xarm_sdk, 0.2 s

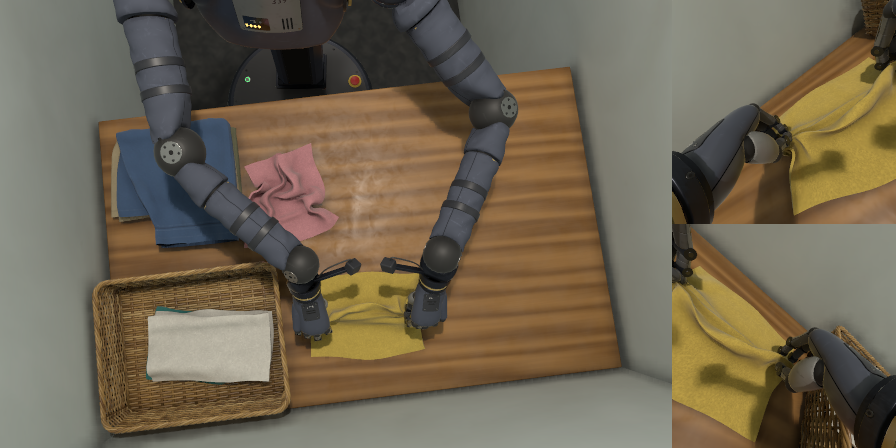R 709 100 45, 8 0 -100, 98 19 8, 0, tips 21 49 119, 27 64 126, 4 62 125, -13 57 121, -28 59 109. L 690 307 45, 8 -10 -99, -100 -2 -8, 0, tips 24 -57 118, 22 -65 127, 5 -48 121, -13 -51 122, -27 -53 109. Base. Camera 604 134 1169, -10 0 -100, -2 100 0
right.set_servo_cartesian([708.6, 100.4, 44.8, 175.5, 1.1, 100.8])
right.set_gripper_position(0)
right.move_thumb(21.0, 48.9, 119.1)
right.move_index(27.0, 64.1, 125.7)
right.move_middle(4.1, 61.9, 125.3)
right.move_ring(-12.8, 56.7, 121.4)
right.move_little(-27.9, 58.9, 109.0)
left.set_servo_cartesian([689.5, 307.1, 45.3, -175.4, -6.1, -89.1])
left.set_gripper_position(0)
left.move_thumb(23.7, -56.9, 117.7)
left.move_index(22.2, -65.3, 127.4)
left.move_middle(4.6, -47.6, 120.9)
left.move_ring(-12.6, -51.3, 121.8)
left.move_little(-27.2, -53.1, 109.1)
base.move(0.0, 0.0, 0.0)

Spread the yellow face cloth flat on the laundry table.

right.set_servo_cartesian([709.0, 100.7, 49.6, 174.5, 0.8, 101.2])
right.set_gripper_position(5)
right.move_thumb(21.3, 75.9, 102.0)
right.move_index(19.9, 38.6, 115.0)
right.move_middle(4.3, 49.0, 120.2)
right.move_ring(-12.8, 57.2, 121.1)
right.move_little(-27.9, 58.0, 109.0)
left.set_servo_cartesian([690.0, 307.3, 50.0, -174.4, -6.1, -89.2])
left.move_thumb(21.2, -78.9, 101.3)
left.move_index(19.5, -32.3, 113.3)
left.move_middle(4.7, -45.5, 119.7)
left.move_ring(-12.6, -51.2, 121.8)
left.move_little(-27.1, -53.0, 109.1)
